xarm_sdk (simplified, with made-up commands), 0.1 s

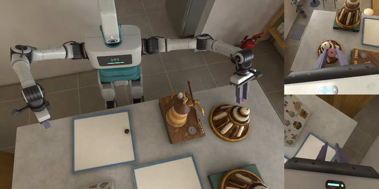R 503 -364 314, 13 -22 -97, -87 -50 0, 32. L 468 682 320, 49 23 -84, 44 -90 1, 38. Base. Camera 833 80 1204, -45 6 -89, 10 99 2
right.set_servo_cartesian([503.3, -363.9, 314.2, -179.9, -14.9, -60.1])
right.set_gripper_position(211)
left.set_servo_cartesian([468.4, 681.9, 320.3, 179.4, -32.7, 26.6])
left.set_gripper_position(253)
base.move(0.0, 0.0, 0.0)

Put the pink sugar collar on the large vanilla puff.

right.set_servo_cartesian([503.3, -364.2, 314.3, -179.9, -14.9, -60.1])
left.set_servo_cartesian([469.7, 711.8, 302.0, 179.9, -34.7, 26.3])
left.set_gripper_position(229)
